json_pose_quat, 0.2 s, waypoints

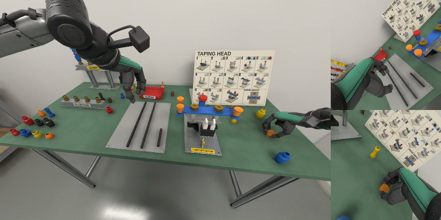R 512 -399 20, -1 0 -100, 96 26 -1, 16, tips 15 31 124, 23 63 125, 6 62 124, -10 40 60, -20 39 54. L 457 145 216, 0 1 -100, -99 17 0, 35, tips 15 -22 124, 23 -71 126, 6 -72 126, -10 -40 66, -21 -39 60. Base. Head 7 31. Camera 163 11 412, 75 10 -65, 12 -99 -2
{"right": {"position": [0.512, -0.399, 0.020], "rotation": [0.005, -0.607, -0.795, 0.002], "gripper": 0.016, "thumb": [0.015, 0.031, 0.124], "index": [0.023, 0.063, 0.125], "middle": [0.006, 0.062, 0.124], "ring": [-0.010, 0.040, 0.060], "little": [-0.020, 0.039, 0.054]}, "left": {"position": [0.457, 0.145, 0.216], "rotation": [0.001, -0.644, 0.765, 0.004], "gripper": 0.035, "thumb": [0.015, -0.022, 0.124], "index": [0.023, -0.071, 0.126], "middle": [0.006, -0.072, 0.126], "ring": [-0.010, -0.040, 0.066], "little": [-0.021, -0.039, 0.060]}, "base": [0.000, 0.000, 0.000], "head": [0.121, 0.540]}

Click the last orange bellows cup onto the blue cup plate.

{"right": {"position": [0.512, -0.398, 0.033], "gripper": 0.001, "thumb": [0.015, 0.041, 0.122], "index": [0.023, 0.058, 0.123], "middle": [0.006, 0.059, 0.123], "ring": [-0.010, 0.040, 0.058], "little": [-0.020, 0.039, 0.053]}, "left": {"middle": [0.006, -0.071, 0.126], "ring": [-0.010, -0.040, 0.065]}}
